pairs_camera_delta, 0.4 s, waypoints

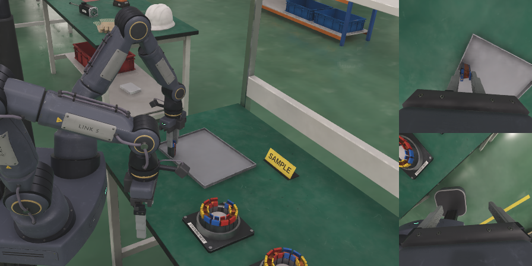R -128 195 1058, -4 86 51, -5 51 -86, 110. L -104 36 1723, -5 86 51, 56 -41 73, 26. Base. Camera 980, 4 -86 -51

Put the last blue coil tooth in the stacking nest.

R: rotation rx=+0.0 ry=+0.0 rz=+0.1 | L: position x=+0 y=-5 z=-3 rotation rx=-0.1 ry=+0.0 rz=+0.0 grip=-26 | base forward=+0 left=+0 turn_left=+0.0
